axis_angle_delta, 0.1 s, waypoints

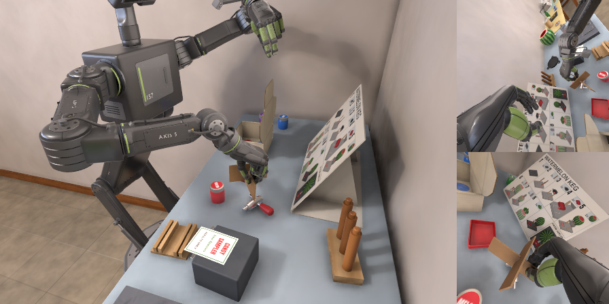R 523 -147 105, -1 0 -100, 74 67 0, 0, tips 16 40 124, 23 53 126, 6 52 125, -10 43 56, -22 42 51. L 481 87 405, 28 11 -95, -62 78 -9, 22, tips 15 -28 124, 24 -65 125, 6 -65 125, -10 -40 66, -21 -39 59. Base. Camera 778 -726 571, -42 75 -51, 89 46 -5

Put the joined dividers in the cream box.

right position: -3.7 2.9 4.2; rotation: -0.31 0.04 -0.95 5.8; thumb: 0.3 1.8 -0.7; index: -0.2 -1.1 -0.4; middle: -0.1 -0.9 -0.5; ring: 0.0 -0.1 0.0; little: 0.0 0.0 0.0
left position: 0.0 0.0 -0.1; rotation: 0.27 -0.93 0.27 0.7; gripper: 2.2; thumb: 0.0 0.1 0.0; index: 0.1 -0.1 0.0; middle: 0.0 0.0 0.0; little: 0.0 0.0 0.0
base: 0.0 0.0 0.0
